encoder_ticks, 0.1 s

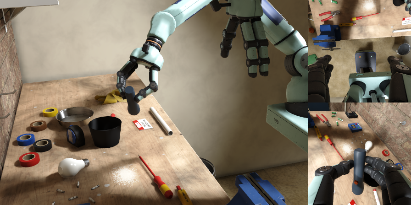R joints 16 31 26 91 -16 31 25, 766 -145 195, 54 46 -70, 79 -56 24, 24, tips 0 -25 175, 15 21 177, -15 22 178. L joints -31 19 -4 78 -53 113 81, 519 115 355, 0 0 -100, 0 -100 0, 152, tips 0 92 177, 15 -91 178, -15 -91 178. Torso joints 481. Camera 961 927 610, -23 -90 -38, -97 26 -3
2233,2405,2345,3081,1866,2399,2327,24,0,-25,175,15,21,177,-15,22,178,1695,2263,2006,2939,1440,3331,2972,152,0,92,177,15,-91,178,-15,-91,178,481

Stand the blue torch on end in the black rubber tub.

2330,2423,2432,3097,1956,2309,2304,9,0,2,164,15,0,169,-15,0,169,1694,2263,2006,2938,1439,3331,2972,152,0,92,177,15,-91,178,-15,-91,178,481
